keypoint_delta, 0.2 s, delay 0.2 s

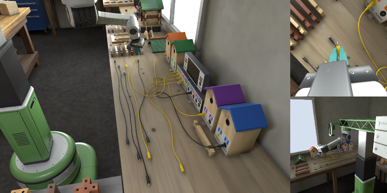R -44 607 1358, 16 91 39, 93 0 -37, 10. Base. Camera 712, 0 60 80, 100 0 0

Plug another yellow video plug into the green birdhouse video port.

R542497483539501485514501482 B500500500
